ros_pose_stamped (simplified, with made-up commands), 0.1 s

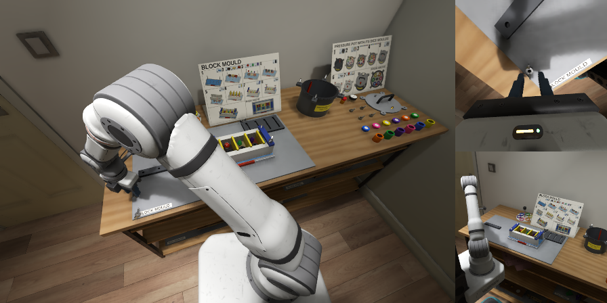R 350 463 55, 0 0 -100, -40 -92 0, 29. Base. Camera -1 142 678, 63 -6 -77, -10 -99 0
pose: {position: {x: 0.3504, y: 0.4626, z: 0.0546}, orientation: {x: 0.979, y: -0.205, z: 0.000, w: 0.001}}
gripper: {position: 0.0295}
base: {forward: 0.0000, left: 0.0000, turn_left: 0.000}

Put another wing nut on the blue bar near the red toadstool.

pose: {position: {x: 0.3556, y: 0.4642, z: 0.0372}, orientation: {x: 0.979, y: -0.205, z: 0.000, w: 0.001}}
base: {forward: 0.0001, left: 0.0000, turn_left: 0.000}
